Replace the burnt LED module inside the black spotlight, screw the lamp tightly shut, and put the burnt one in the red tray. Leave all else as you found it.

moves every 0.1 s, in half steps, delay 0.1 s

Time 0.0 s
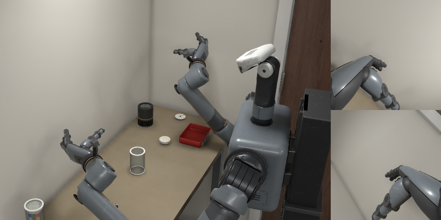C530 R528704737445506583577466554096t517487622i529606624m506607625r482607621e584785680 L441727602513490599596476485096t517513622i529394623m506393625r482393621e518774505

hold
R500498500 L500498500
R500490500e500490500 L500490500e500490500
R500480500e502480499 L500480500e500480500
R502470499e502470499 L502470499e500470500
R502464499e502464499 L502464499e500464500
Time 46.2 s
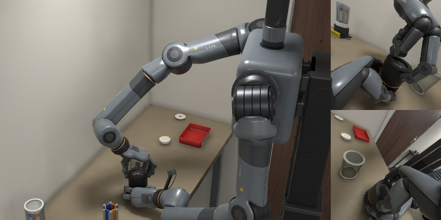C530 R482776616500600500596500527059t517510624i527585625m506585625r486542556e515679646 L485794614485550585598499518060t517493624i527416625m506416625r486457556e564730517

Li500520498m499519496
Li500520498m499519496
Li500520498m499519496
R500496500t501519498i499490499m500490498 Li500521497m499519496
R500490500500502497500t500502500i500499500m500499500 Li500521497m499519496
R502488499500504497500t500499500i500501500m500501500 Li500521497m499519496
R502490499500508500500t500499500i500502500m500501500 Li500520497m499519496
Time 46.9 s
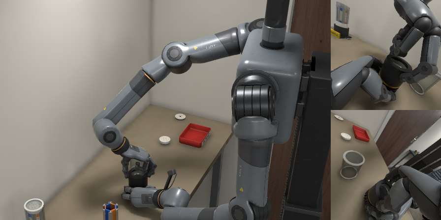C530 R482776616500600500597500526060t517509624i527586625m506586625r486542556e515678646 L485794614485550585598499518060t517493624i527416625m506416625r486457556e564730517

R500492500500522500500t500499500i500502500m500502500 Li500520498m499519496
R500498500500540500500t500498500i500502500m500502500 Li500520498m499519496
R500500500502560499500t500493500i501506500m500506500r500499503 Li500520498m499519496
R500500500500582497500t500495500r500499505 Li500520497m499519496
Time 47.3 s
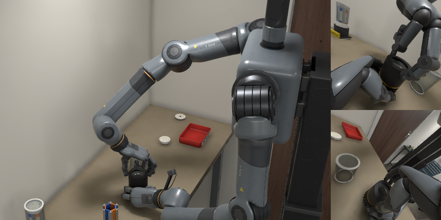C530 R482775616500600500600500509065t517507624i527589625m506589625r486542556e515678650 L485794614485550585598499518060t516493624i527416625m506416625r486457556e564730517

R500500503500596500500t500497500i500502500m500502499r500500506 Li500520497m499519496
R500500503500600500500i500498500m500498499r500499506 Li500520497m499519496
R501500502499600498500i500497500r500499505 Lt503460492i500520498m499519496
R500500500499600498500r500499504 Li500520498m499519496
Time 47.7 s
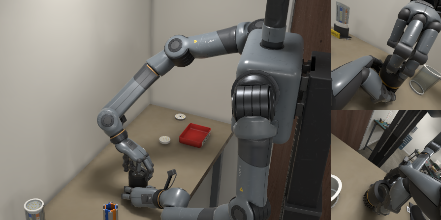C530 R482775616500600501584501446073t517502624i528593625m506592624r487542562e519679665 L485794614485550585598499518060t516493624i527416625m506416625r486457556e564730517

R500500500502600499500t500501500e538482586 Li500520498m499519496
R500498500502600499500 Li500520497m499519496
R503500500500600500500 Lt504460492i500520497m499519496
R503502500500602500500 Li500520497m499519496
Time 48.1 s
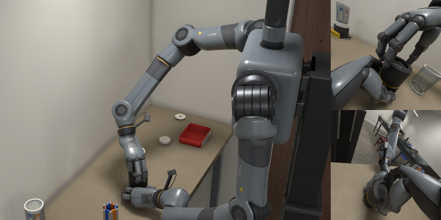C530 R482775616501600501525501403072t517503624i528591625m506591624r487541566e526676683 L485794614485550585598499518060t516493624i527416625m506416625r486457556e564730517

R502502499500600500500 Li500520498m499519496
R502500496500600500500 Li500520498m499519496
R504500495500600500500 Li500520498m499519496
R502502496500600500500e461444462 Li500520497m499519496
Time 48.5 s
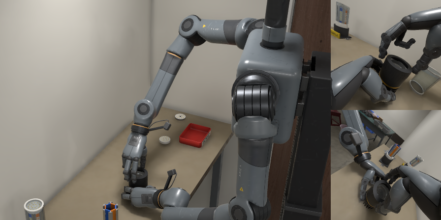C530 R483776616501600500452500412071t517503624i528591625m506591624r487541566e531669690 L485794614485550585598500518060t516493624i527416625m506416625r486457556e564730517

R502502499500600500500e471478466 Li500520497m499519496
R501504502503600500500e495524489 Li500520497m499519496
R505504504505600497500 Li500520498m499519496
R507506503505600497500 Li500520498m499519496
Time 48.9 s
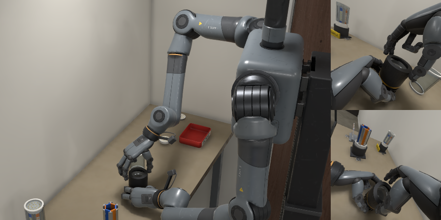C530 R482775615499600498405499468073t516501623i528591625m506591624r487541566e526665685 L485794614485550585598500518060t516493624i527416624m506416625r486457556e564730517

R504504499503600498500 Li500520498m499519496
R503504498503600498500e489560454 Li499521497m499519496
R502502499504600499500 Li499520497m499519496
R500502497504600499500e495562445 Li499520497m499519496
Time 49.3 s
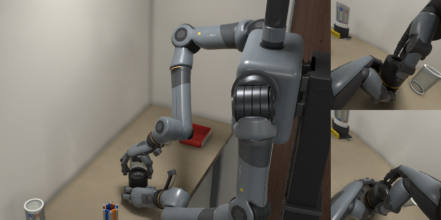C530 R483776616500600499409501542071t516503623i528591625m506591624r487541566e524676679 L485794614485550585598500518060t516493624i527416625m506416625r486457556e564730517

R503502498502592499500 Li500520497m499519496
R503502498502574499500 Lt504460492i500520497m499519496
R502502499502548499500e499526471 Li500520498m499519496
R500500497502522499500 Li500520498m499519496
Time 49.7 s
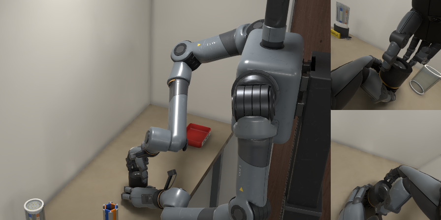C530 R483776616500600500454500589071t516503624i528591625m506591624r487541566e525688669 L485794614485550585598500518060t516493624i527416624m506416625r486457556e564730517

Li500520498m499519496
R500500500 Li499520497m499519496
Li499520497m499519496
Li499520497m499519496
